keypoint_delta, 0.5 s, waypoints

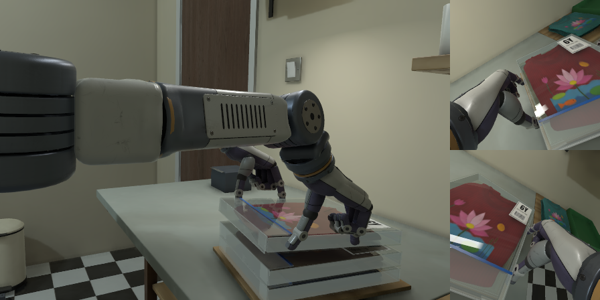R 168 213 547, -5 99 13, 95 0 32, 74, tips 15 -17 120, 15 99 125, 6 43 74, -10 40 66, -22 39 60. L 88 212 777, 10 95 -29, -95 0 -32, 64, tips 15 10 123, 16 -96 126, 6 -43 74, -10 -40 66, -21 -39 60. Base. Camera 1118, 0 13 99, 100 -3 0

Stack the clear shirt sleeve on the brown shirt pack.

R504508502505500502496499500t502500500i503496501m500500501r500500501l501500500 L503506496505501502496501500t506499500i501501500m500499500r500500500l501500499 B500500500
